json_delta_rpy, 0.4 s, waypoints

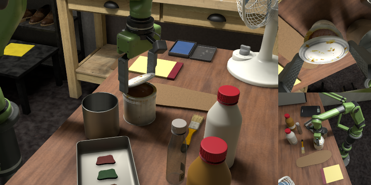R 370 -266 113, -2 5 -100, -92 -38 0, 95. Camera 54 -913 533, 37 76 -54, 90 -44 0

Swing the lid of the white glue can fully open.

{"arm": {"position": {"x": -8.9, "y": 22.4, "z": 22.0}, "rotation": {"roll": -12.9, "pitch": -5.4, "yaw": 0.6}, "grip": 0.89}}
